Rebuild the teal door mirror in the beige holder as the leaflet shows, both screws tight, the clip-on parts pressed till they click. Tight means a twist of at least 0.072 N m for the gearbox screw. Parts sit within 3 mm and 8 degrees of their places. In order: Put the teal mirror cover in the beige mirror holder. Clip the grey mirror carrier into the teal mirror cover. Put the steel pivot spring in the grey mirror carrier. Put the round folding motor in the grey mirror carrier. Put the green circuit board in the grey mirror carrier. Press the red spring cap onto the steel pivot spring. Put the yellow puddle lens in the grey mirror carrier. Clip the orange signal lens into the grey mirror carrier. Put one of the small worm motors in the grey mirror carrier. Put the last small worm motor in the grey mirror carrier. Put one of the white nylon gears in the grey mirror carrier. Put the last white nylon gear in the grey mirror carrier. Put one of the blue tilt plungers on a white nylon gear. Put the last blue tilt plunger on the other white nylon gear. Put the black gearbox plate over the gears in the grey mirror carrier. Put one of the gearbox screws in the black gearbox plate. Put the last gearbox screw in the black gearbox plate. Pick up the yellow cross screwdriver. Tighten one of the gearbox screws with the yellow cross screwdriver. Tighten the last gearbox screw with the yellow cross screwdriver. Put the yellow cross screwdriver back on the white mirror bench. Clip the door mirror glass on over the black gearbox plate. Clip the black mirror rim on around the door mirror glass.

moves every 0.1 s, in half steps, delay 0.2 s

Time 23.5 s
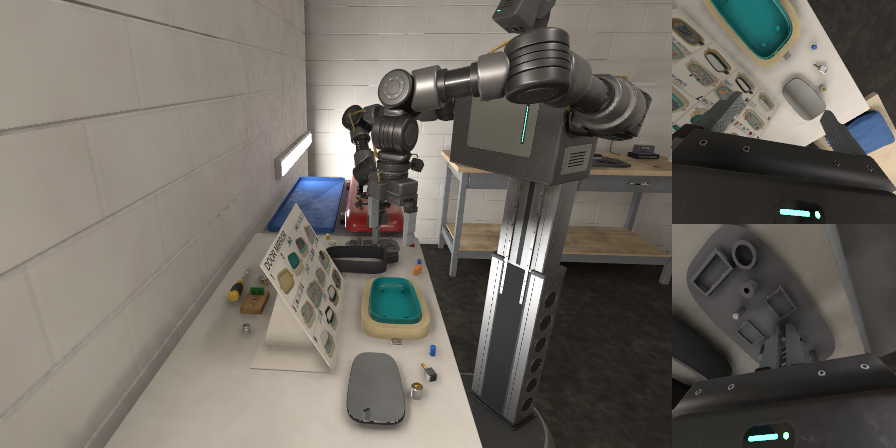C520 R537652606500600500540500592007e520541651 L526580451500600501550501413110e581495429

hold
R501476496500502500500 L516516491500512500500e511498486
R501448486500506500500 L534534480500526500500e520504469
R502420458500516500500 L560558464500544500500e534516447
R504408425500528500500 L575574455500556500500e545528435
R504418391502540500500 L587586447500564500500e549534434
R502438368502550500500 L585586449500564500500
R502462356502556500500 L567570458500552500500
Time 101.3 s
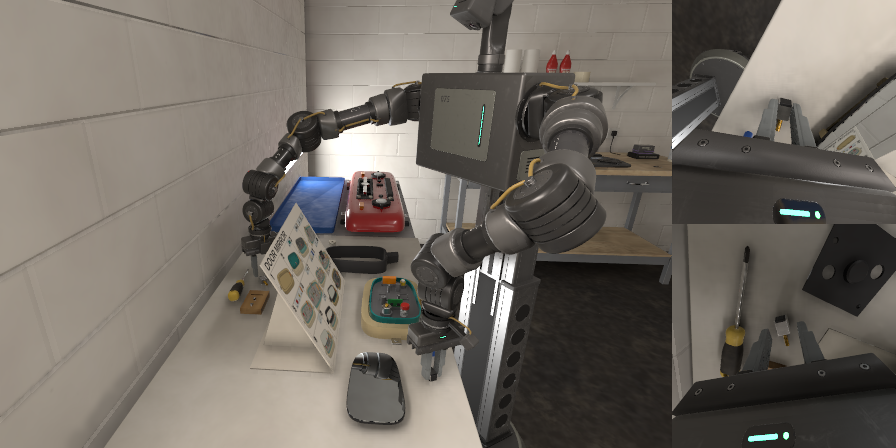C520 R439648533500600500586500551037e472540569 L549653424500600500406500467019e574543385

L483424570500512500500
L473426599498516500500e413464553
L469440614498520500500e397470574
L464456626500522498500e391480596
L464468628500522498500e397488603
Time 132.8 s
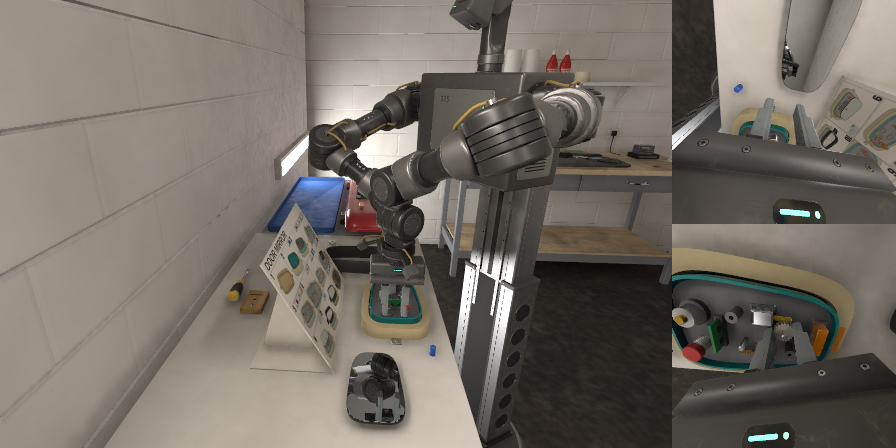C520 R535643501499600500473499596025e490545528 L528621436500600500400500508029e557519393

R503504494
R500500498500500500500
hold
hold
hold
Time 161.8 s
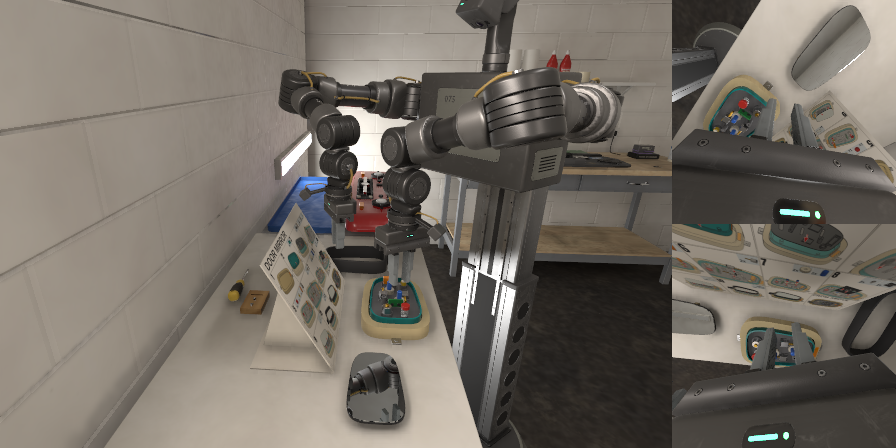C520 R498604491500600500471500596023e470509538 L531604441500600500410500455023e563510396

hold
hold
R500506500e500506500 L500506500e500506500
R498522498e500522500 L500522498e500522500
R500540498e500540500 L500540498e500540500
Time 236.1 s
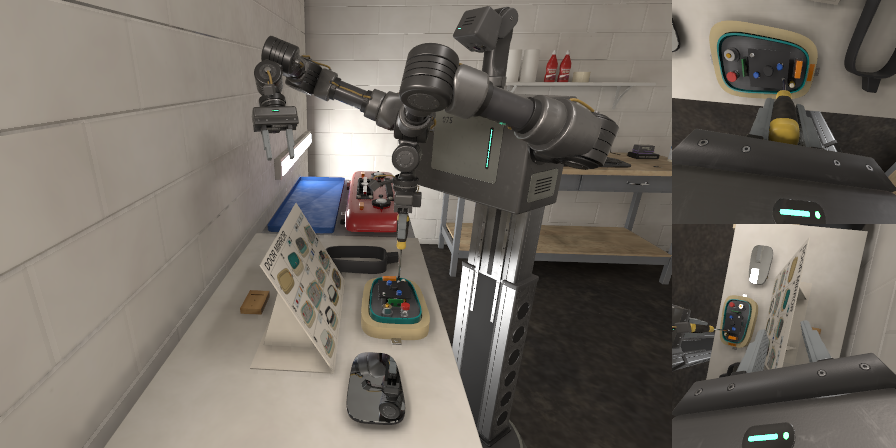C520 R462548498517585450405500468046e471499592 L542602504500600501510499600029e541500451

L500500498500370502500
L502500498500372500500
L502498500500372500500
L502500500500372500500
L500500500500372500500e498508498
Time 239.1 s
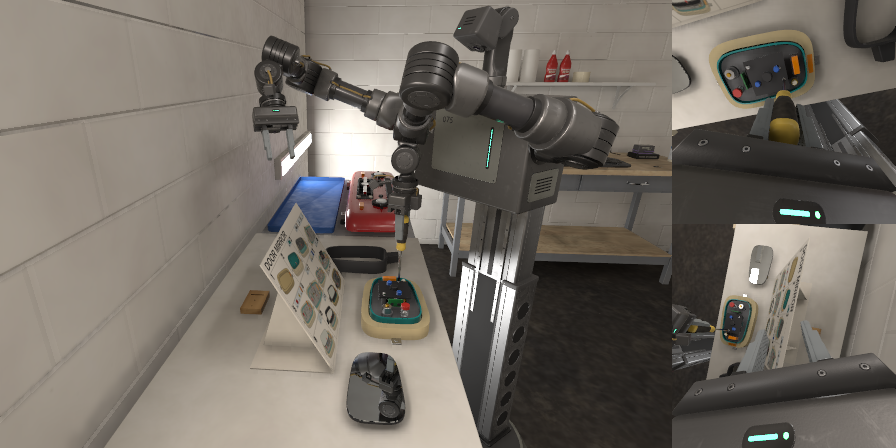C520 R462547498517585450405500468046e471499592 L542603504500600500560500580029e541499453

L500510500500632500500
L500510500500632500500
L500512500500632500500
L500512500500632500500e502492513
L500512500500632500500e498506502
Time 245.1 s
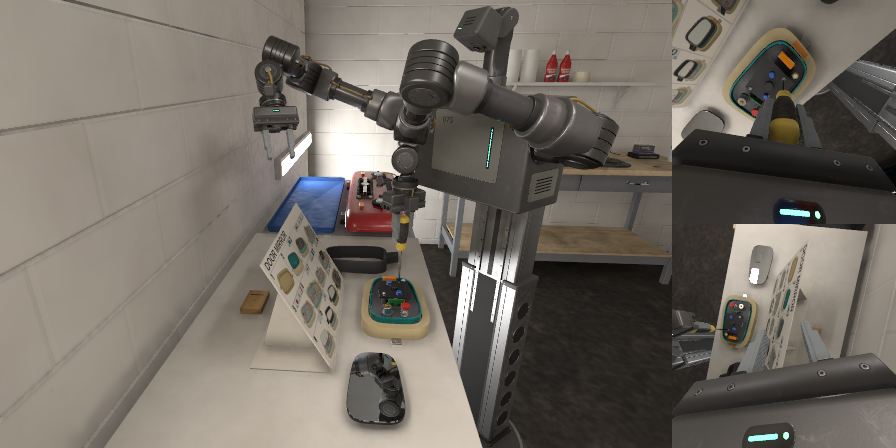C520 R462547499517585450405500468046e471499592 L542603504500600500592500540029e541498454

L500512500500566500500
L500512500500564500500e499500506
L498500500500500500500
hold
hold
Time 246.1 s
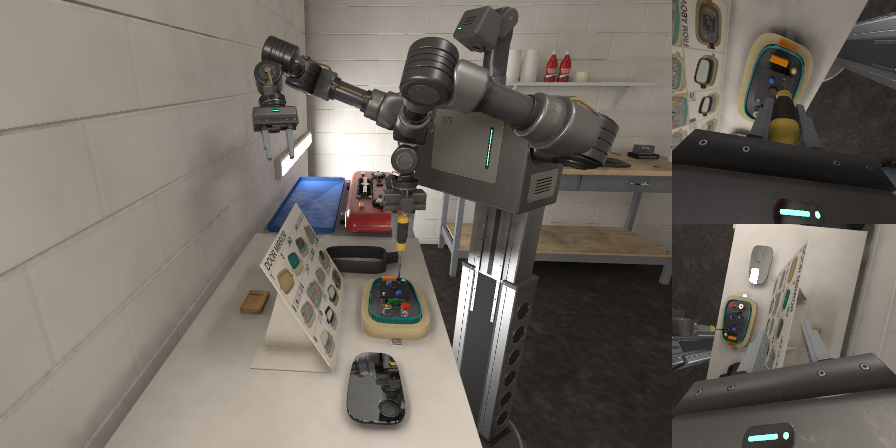C520 R462547498517585450405500468046e471499592 L542603504500600500600500505029e541497454

L500488500
L500486500
hold
hold
hold
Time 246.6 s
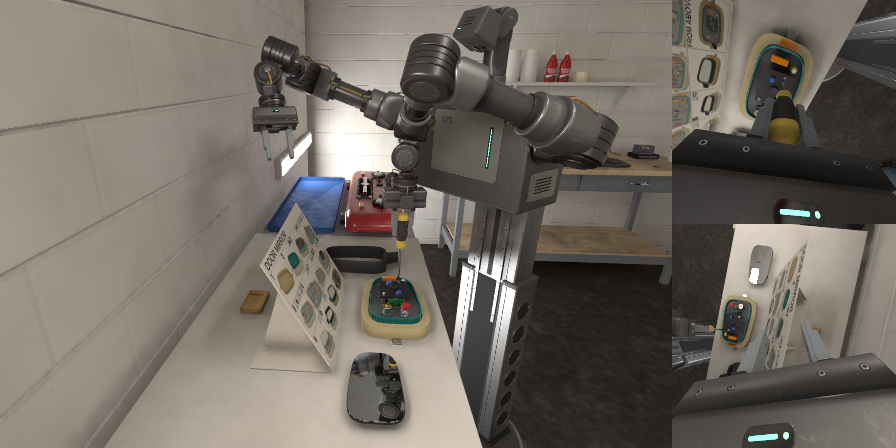C520 R462548498517585450405500468046e471499592 L542601504500600500600500505029e542496454

hold
L498482498500486500500
L497468493500466500500
L494462489500436500500
L494472487500412500500
L491480484502396502500
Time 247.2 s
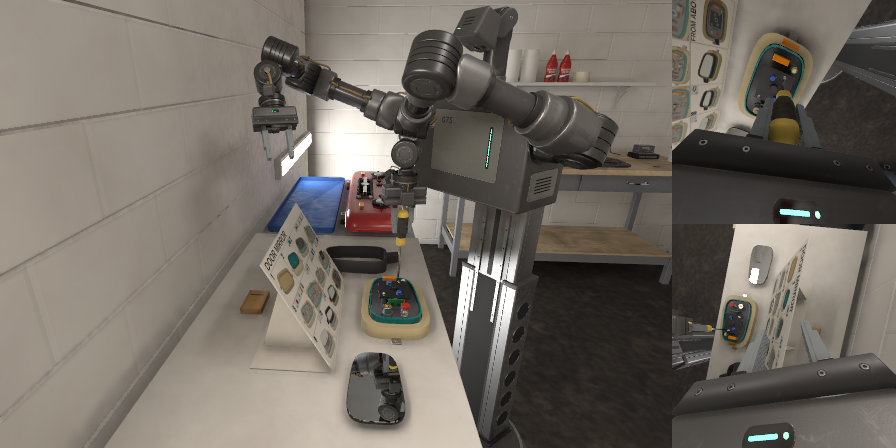C520 R462548498517585450405500468046e471499592 L542598503500600499599500514029e543494453

L489488484500392502500
L489494484500390500500
L489496484500388500500e501504482
L488498486502390502500e502504480
L489498484500388502500e501506482
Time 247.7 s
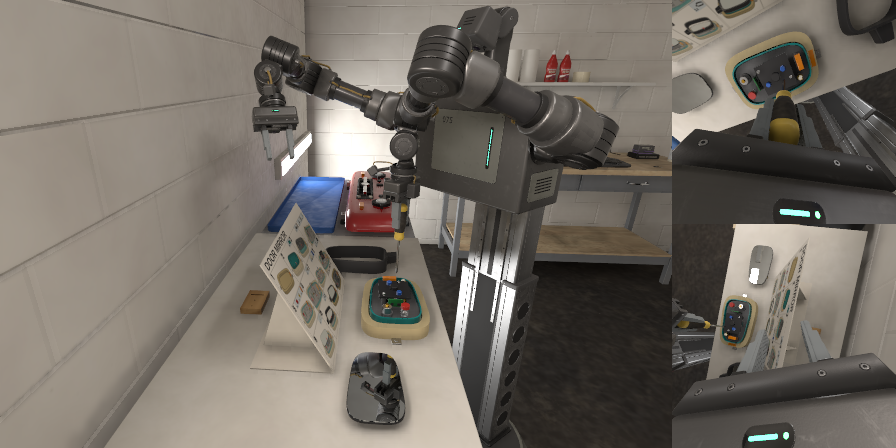C520 R462548498517585450405500468046e471499592 L539594500500600499557500582029e544493447

L491498484500390500500e500510480
L491498484500388500500e500512480
L489498484502388502500e502510480
L489498484500388502500
L489498484500390500500
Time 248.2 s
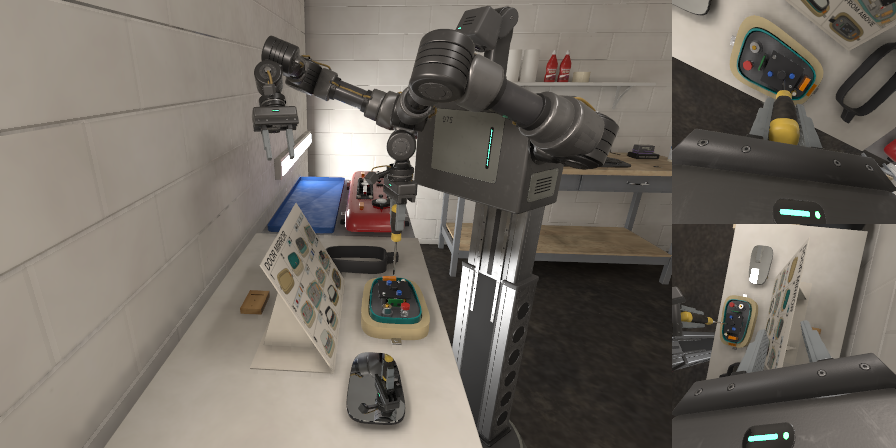C520 R462547498517585450405500468046e471498592 L537593496500600500470500595029e544495442

L489498484500388500500
L489498482502388500500
L489498484502390502500
L489498484500390500500e503506484
L489498484500390500500
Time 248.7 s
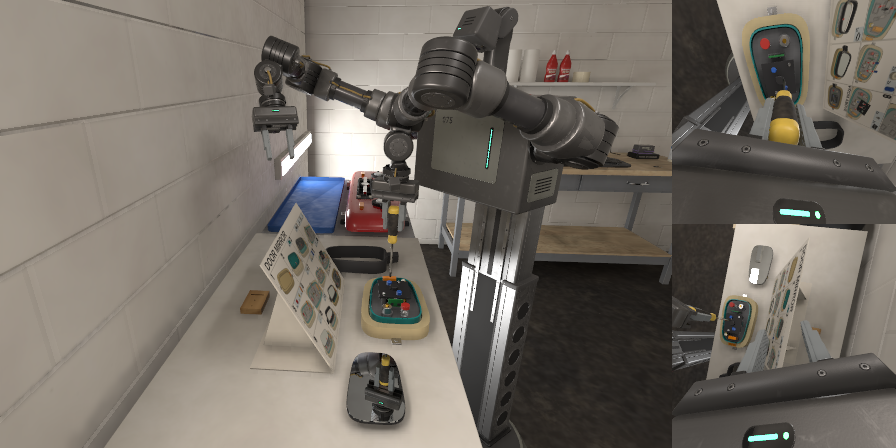C520 R462548498517585450405500468046e471499592 L534593492500600500405500532029e544498437

L491500484500388500500
L491504484500390502500e503502486
L491512484500392500500e503494494
L489518484502398500500e501504492
L492528488502422500500e498518491
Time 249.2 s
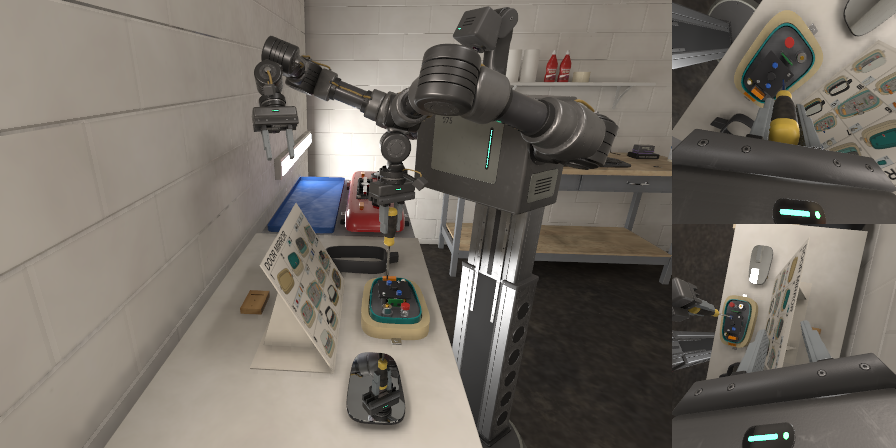C520 R462547498517585450405500468046e471499592 L531593488500600500417500444029e545501433

L495532493500450500500e493528495
L499524496500474500500
hold
hold
hold
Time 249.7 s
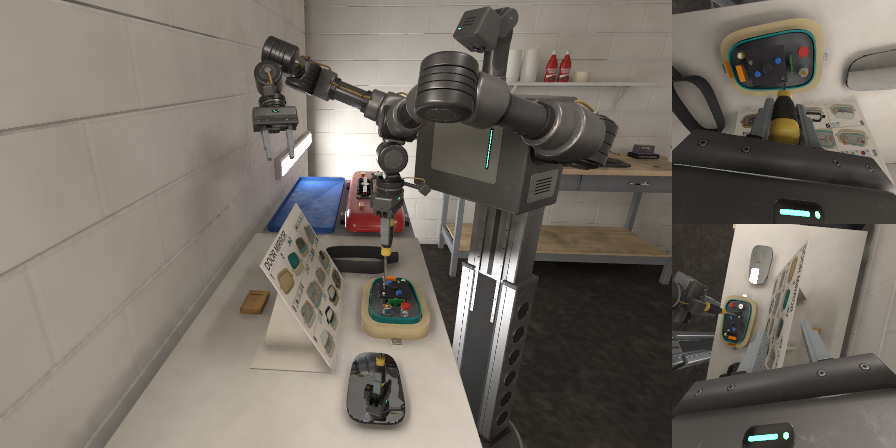C520 R462548498517585450405500468046e471499592 L530599486500600500461500408029e544504432

hold
hold
L500506502
L501514506
L501516506
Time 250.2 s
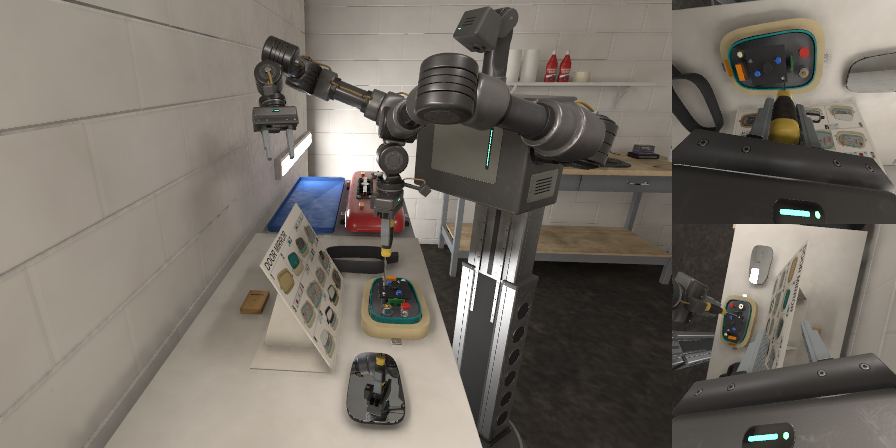C520 R462548498517585450405500468046e471499592 L530599486500600500462500408029e544504432

L500512502
L500510500
L500512500
hold
L500512498
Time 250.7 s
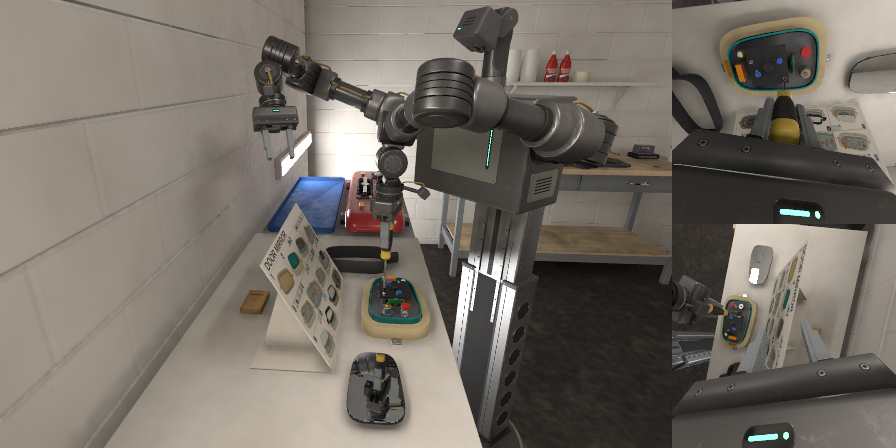C520 R462547499517585450405500468046e471499592 L530601486500600500462500408029e543506433

L500512498500500500500
hold
hold
L500502498
L500492498
hold
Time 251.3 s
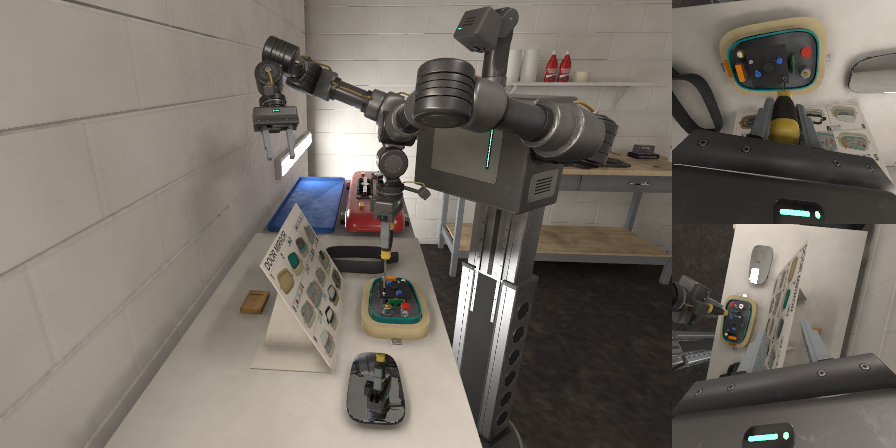C520 R462548499517585450405500468046e471499592 L530601486500600500462500408029e543506433

hold
L502502500
L502508500
L502512500
L500514498
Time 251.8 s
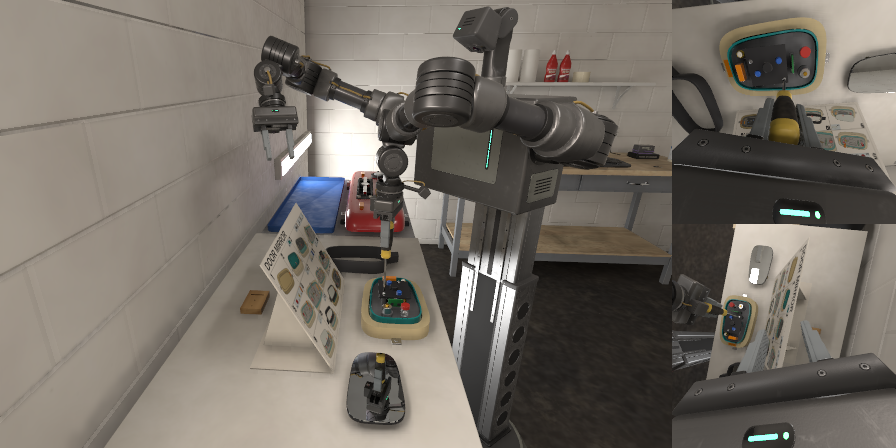C520 R462547498517585450405500468046e471499592 L530601486500600500462500408029e543506433

hold
hold
L500508500500548500500
L498508500500594498500e501490506
L498508500500624498500e502482511
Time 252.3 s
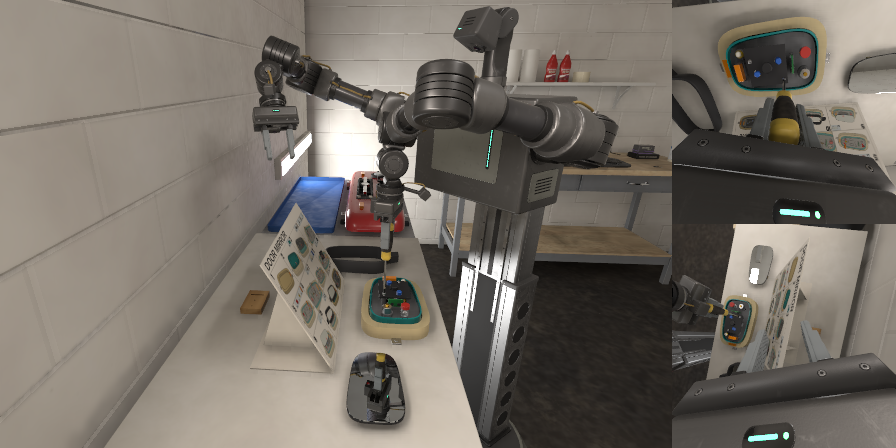C520 R462547499517585450405500468046e471499592 L530602486499600500460499408029e543507433

L498506500500628500500e502484511
L500506500500628500500
L500506502498628500500
L498506500500628500500
L498506500500628500500e502484513
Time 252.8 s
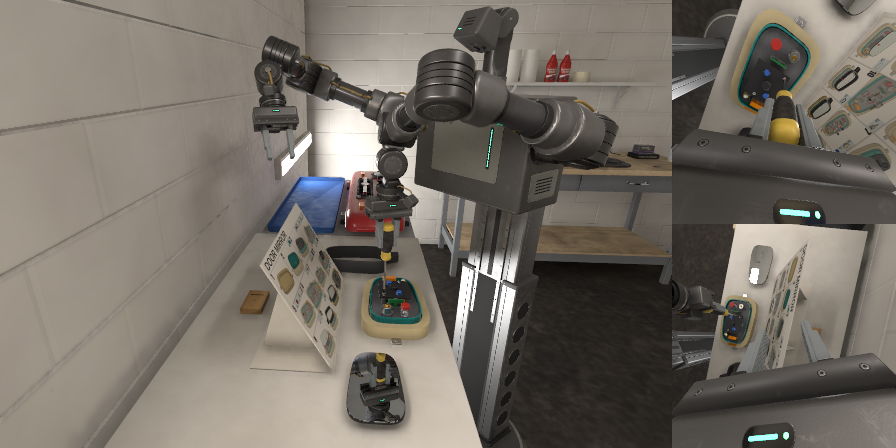C520 R462547498517585450405500468046e471499592 L530602486500600500401500484029e544503434

L498506500500630500500
L500506502500630500500
L500506502500628500500e502484513
L500506502500628500500
L500506500500628500500
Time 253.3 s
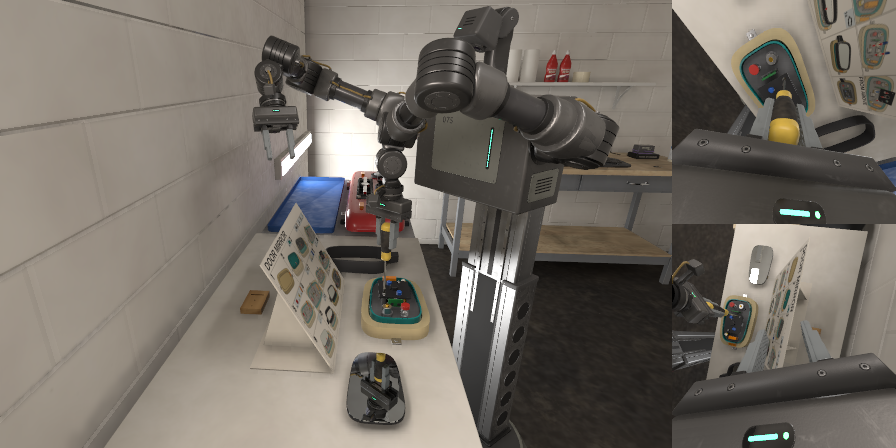C520 R462547498517585450405500468046e471499592 L529602486500600499437501578029e544499437

L500506500500626500500e502486511
L500506500500626500500
L500506500500628498500
L500506502500628498500e503486515
L500506500500628498500
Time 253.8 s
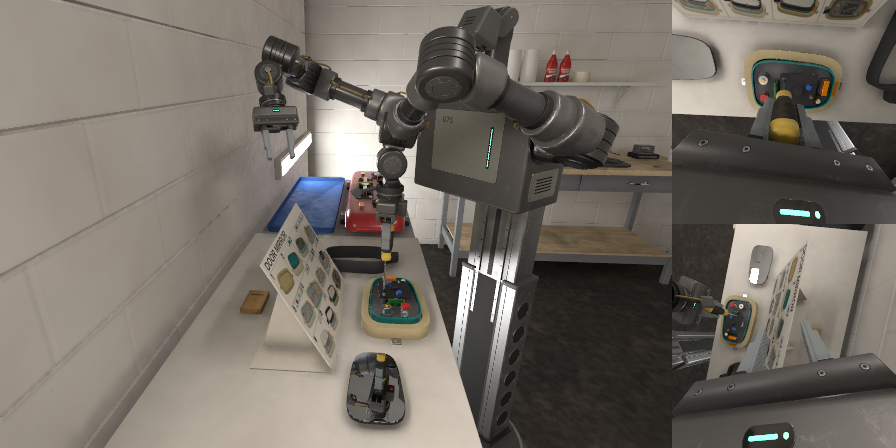C520 R462547498517585450405500468046e471499592 L530602486500600499536501593029e545494440

L500506500500630500500
L502506500502630500500
L500506500500628498500e498502500
L500506500500628498500
L500506500500628498500
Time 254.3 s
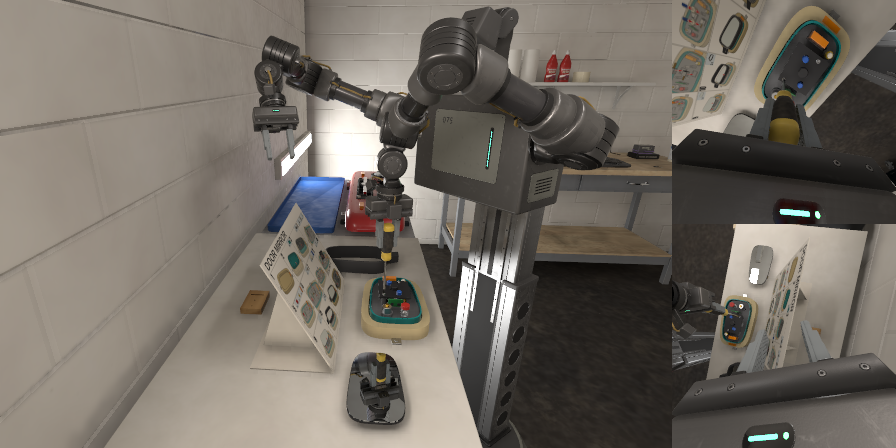C520 R462547499517585450405500468046e471499592 L530602486499600499599501514029e546491443

L500506500500620498500e497510493
L500506500500580500500
L500506500500536500500
hold
hold
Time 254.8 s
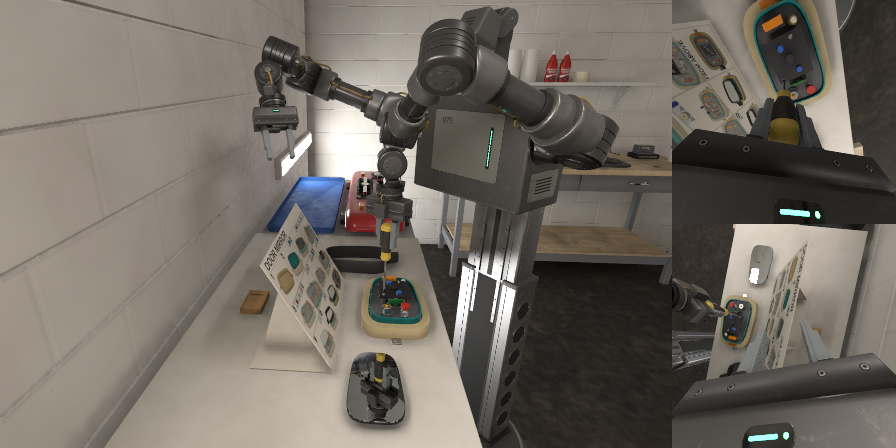C520 R462547499517585450405500468046e471499592 L530602486500600499575500433029e546491443

hold
L500498500
L500490498502494500500
L500488498502454500500
L500492500502408500500
L502498502500378500500
L500498500500370500500
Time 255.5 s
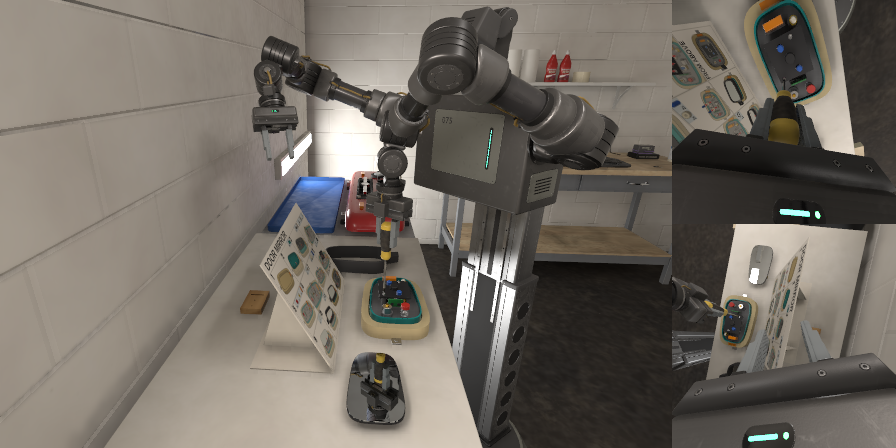C520 R462548498517585450405500468046e471499592 L529601486499600500580500440029e546491442

L500500500500370500500
L500500500502372502500
L500500500502372502500e496516489
L500498500500370502500
L500500500500370500500
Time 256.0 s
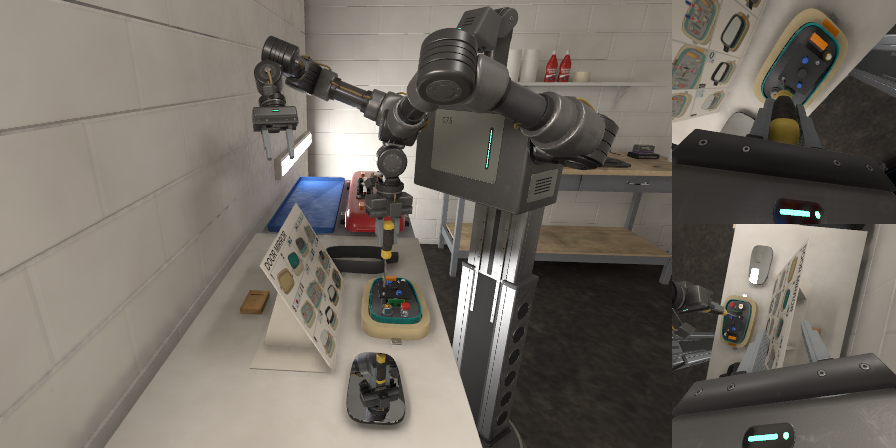C520 R462548498517585450405500468046e471499592 L530601486500600500593500537029e545496438

L502500502500370500500
L500500500502370502500e498516489
L500500498500370502500
L500500498502370500500
L500498500502370500500
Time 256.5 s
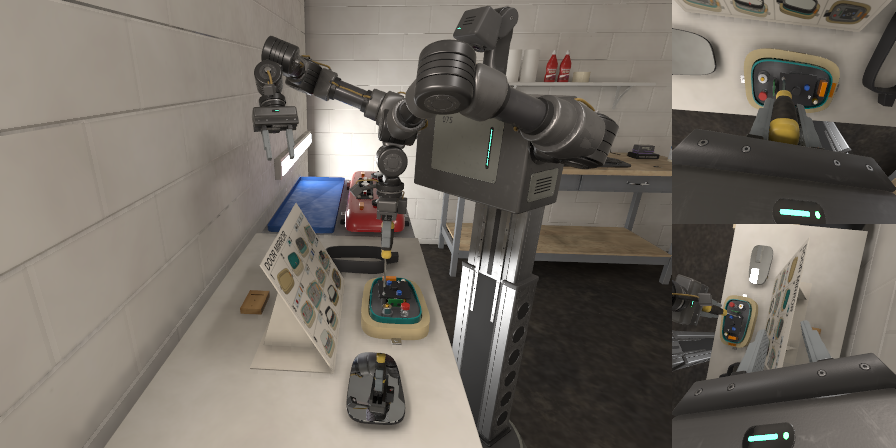C520 R462548498517585450405500468046e471499592 L529601486500600500511500599029e544500436

L500500500502372500500e497516493
L500500500500370500500
L502500500500372500500
L502500500500370500500
L500498500500370502500
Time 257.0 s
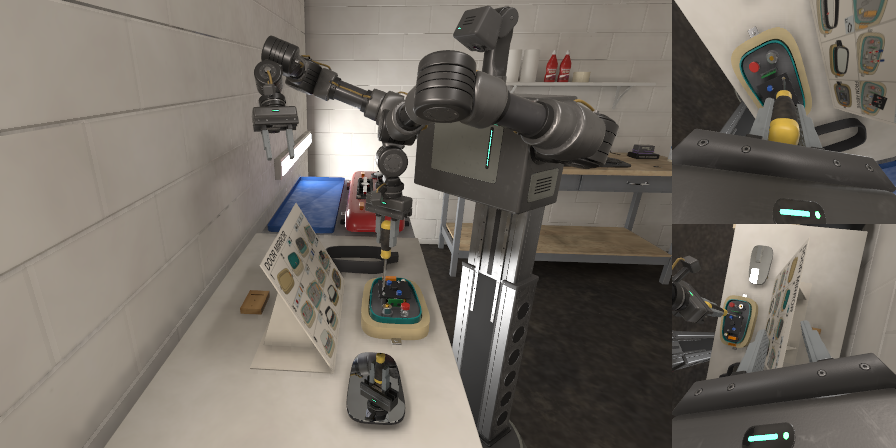C520 R462547498517585450405500468046e471498592 L529601486500600500418500557029e543504433

L500500498500370500500e498512498
L502500500502372500500e502494500
L502502500502380500500e503486505
L502508500500418502500
L502516500500462500500
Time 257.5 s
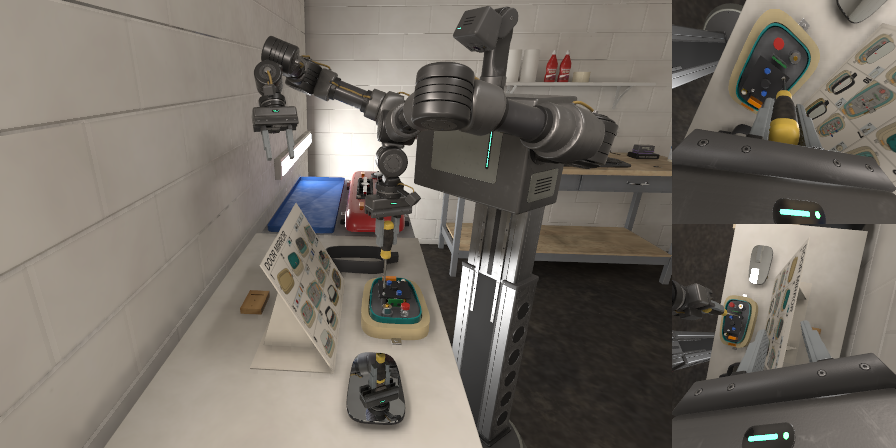C520 R462548498517585450405500468046e471499592 L529601486500600500410500455029e543507432

hold
hold
L500506500
hold
hold
L500506500500548500500
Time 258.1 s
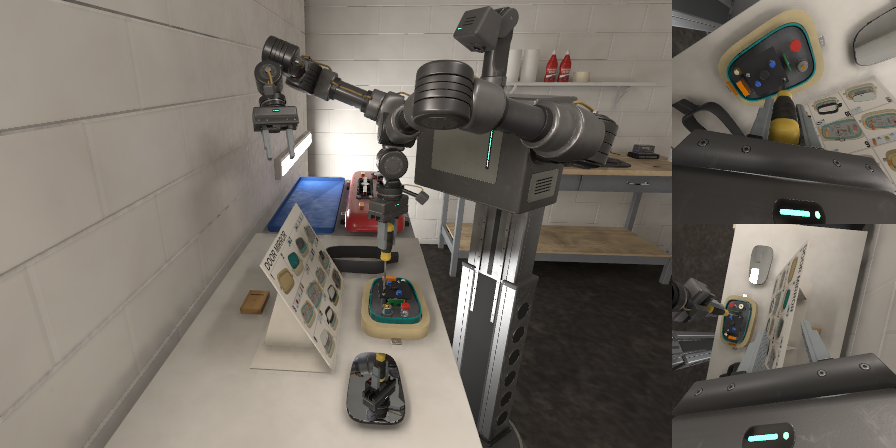C520 R462547498517585450405500468046e471499592 L530602486500600500433500426029e543507433

L498506500500596500500
L498506500500626500500e501488504
L498506500500630500500
L498506500500632500500e502482511
L498508500500632500500
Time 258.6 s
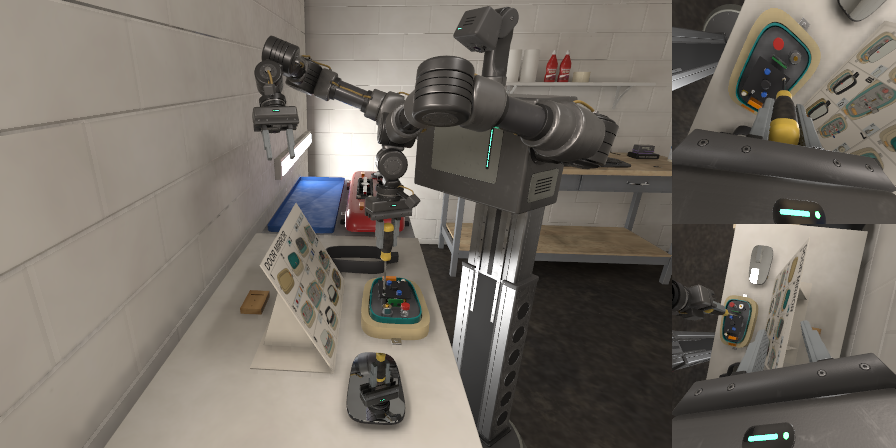C520 R462547498517585450405500468046e471499592 L530602486500600500403500477029e543506433

L500508500500632500500
L500508500500632500500e502484513
L500508500500632500500
L498508500500632500500
L500508500500632500500
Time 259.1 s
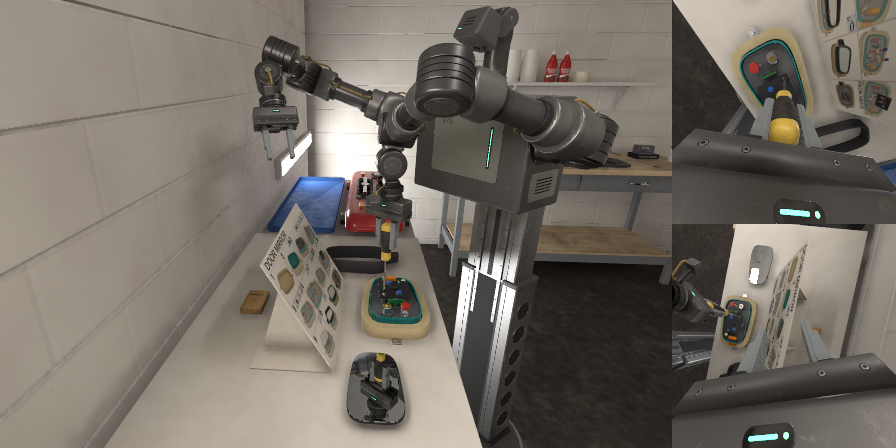C520 R462547498517585450405500468046e471499592 L529602486500600500433500574029e544501436

L500508500500632500500e501484514
L500508500500630500500
L500508502500632500500
L500508502500634500500
L500508500500634500500e503486517
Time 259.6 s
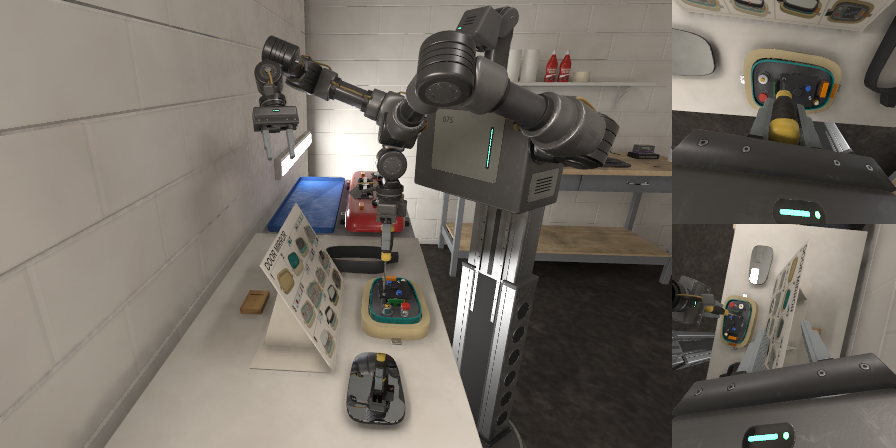C520 R462547498517585450405500468046e471499592 L529602486500600500532500595029e545496439

L500508500500632500500e503484515
L500508500500632500500e503484517
L500508500500632500500e501488516
L500508500500630498500e499500504
L500508500500632498500e497510495
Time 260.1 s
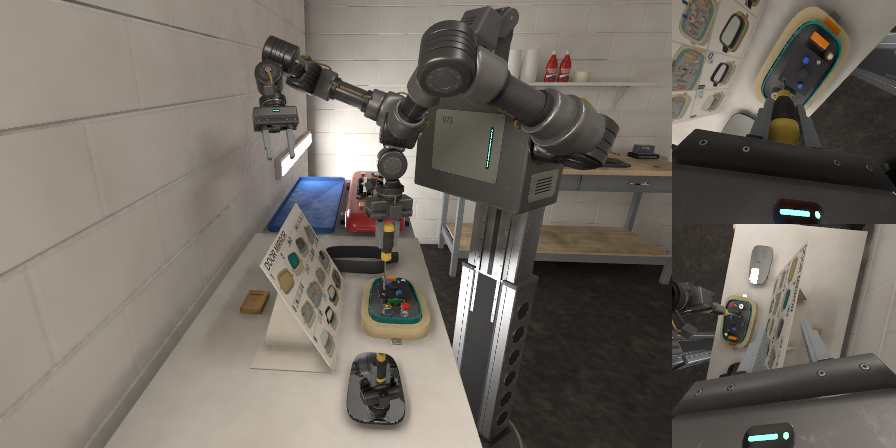C520 R462547498517585450405500468046e471499592 L530602486500600499599500516029e546492443

L500506500500624498500
L500498498500584498500
L500490500500532500500
L500490500502462500500
L502492500502410500500
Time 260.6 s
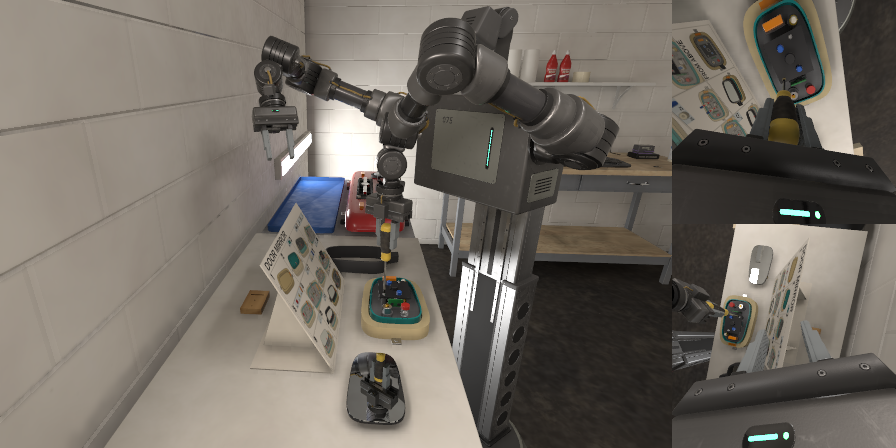C520 R462548498517585450405500468046e471499592 L530602486500600500575500434029e546491443

L502498500502380500500
L500500500500372502500e496514491
L498500500500370502500
L500500500500370500500
L500498502502370500500
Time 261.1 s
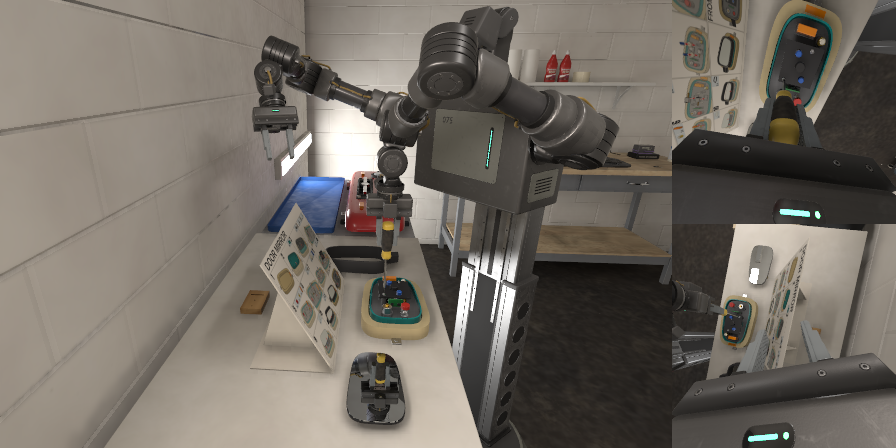C520 R462547498517585450405500468046e471499592 L530601486500600500600500507029e546493440

L500500500500370500500e496516489
L500500498500372502500
L500500500500370502500
L502500500500370502500
L500500500500372500500e497512493
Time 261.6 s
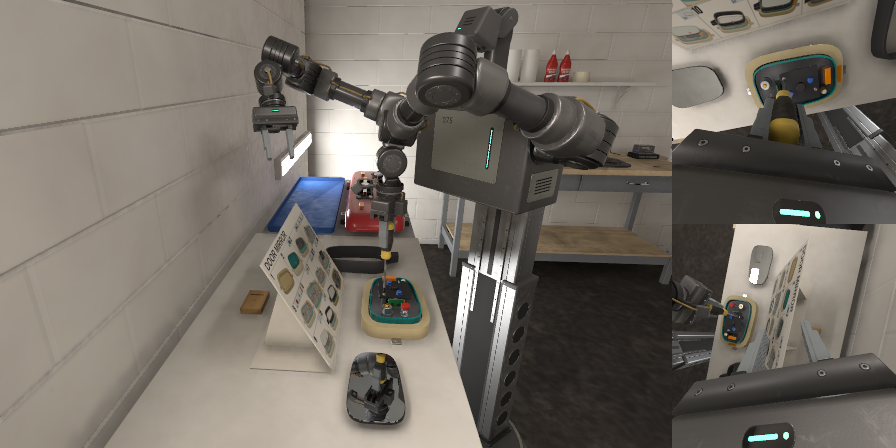C520 R462548498517585450405500468046e471499592 L529601486500600500542500591029e545497438

L500500500502372500500
L500500498502370500500
L502500498502370500500
L502498498500370500500
L502500500500370500500e496514497
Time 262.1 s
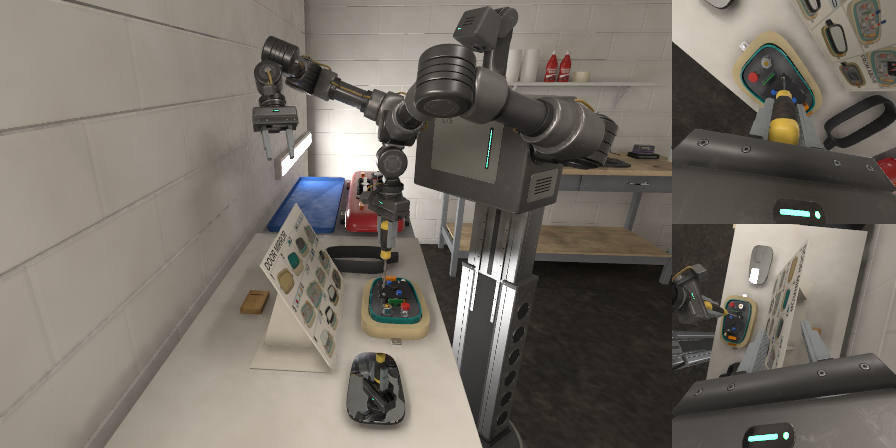C520 R462548498517585450405500468046e471499592 L529601486500600500441500580029e544501435

L500500502500372502500e498502502
L500500500500370502500
L502498500500370500500e498508498
L502500500502370500500
L500500500502378500500
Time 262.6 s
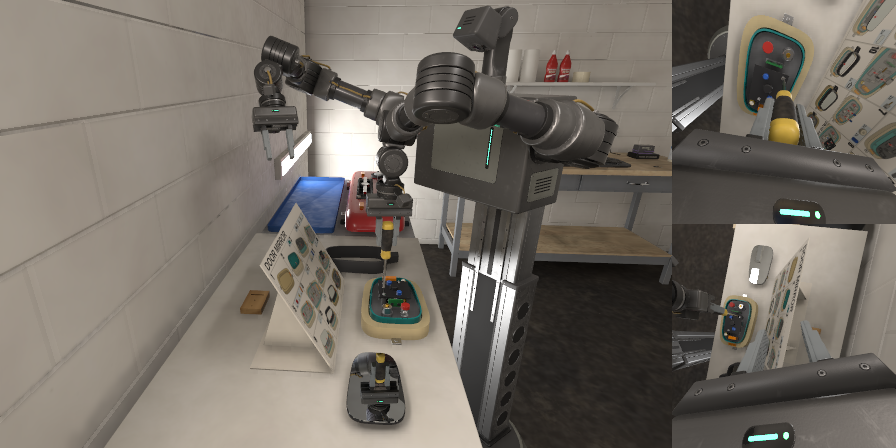C520 R462548499517585450405500468046e471498592 L529601486499600499401499486029e543504434

L500508498500420500500
L502516500500464500500
L502514500
hold
L500508500
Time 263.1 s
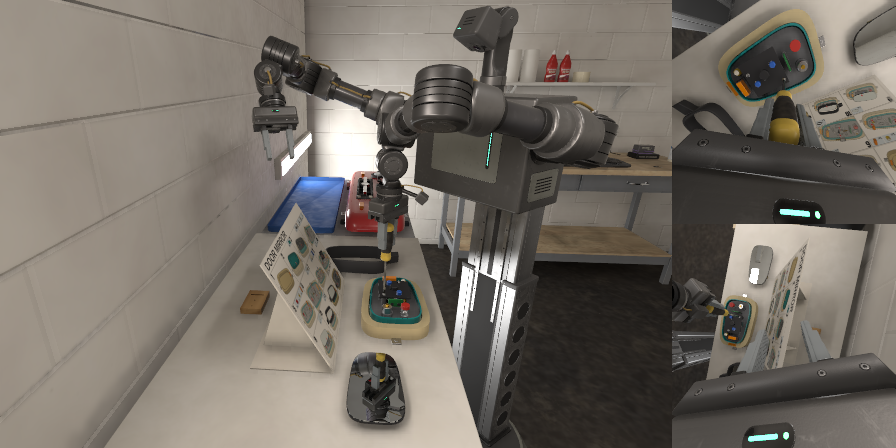C520 R462547498517585450405500468046e471499592 L530603486500600500432500426029e543508432

hold
hold
L498508500500548500500e500496502
L498508500500596498500e501488504
L498508500500628498500e502482509
L500508500500630500500
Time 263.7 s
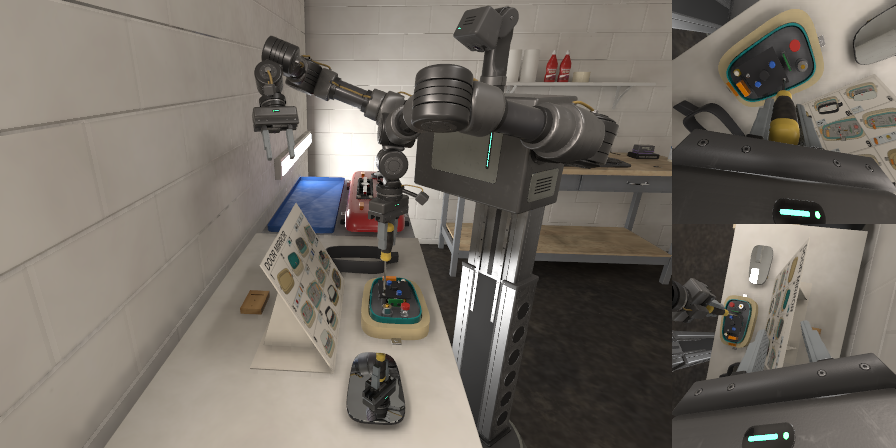C520 R462548498517585450405500468046e471499592 L530603486500600499427499432029e543508433

L500508500500630500500
L500508500500630500500
L498508500500630500500e502482513
L500508500500632500500e502482513
L500508500500632500500e502484513
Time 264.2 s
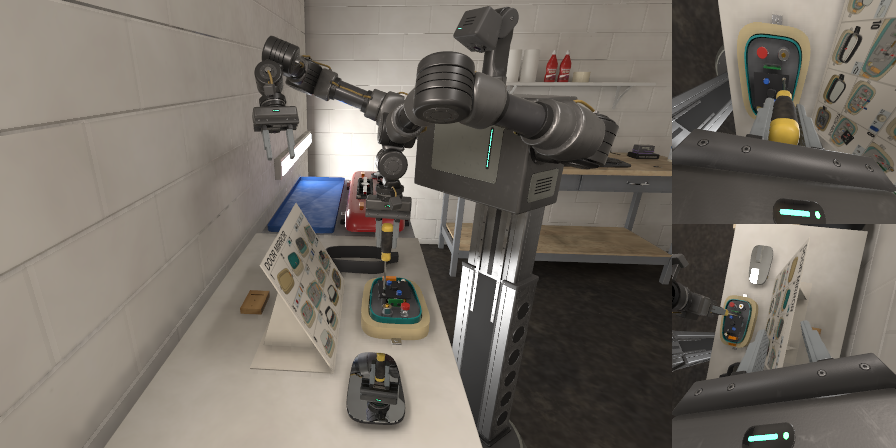C520 R462547499517585450405500468046e471499592 L529603486500600500404500530029e543504434

L500508500500630500500
L498508500500632500500
L500508500500632500500
L500508500500632500500e501486514
L500508500500632500500e503480519
